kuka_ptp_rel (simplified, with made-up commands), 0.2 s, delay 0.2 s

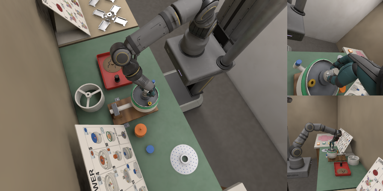R joints -33 31 -23 83 45 89 -123, 428 204 164, -1 0 -100, -56 83 0, 16, tips 13 25 104, 20 53 105, 6 54 105. Torso joints 500. Base. Camera 575 450 804, -19 -33 -92, -93 37 5

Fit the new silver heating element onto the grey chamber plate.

PTP_REL {A1 -1.03, A2 -3.04, A3 -0.78, A4 4.45, A5 1.49, A6 -5.53, A7 5.02}
GRIP(1.5)
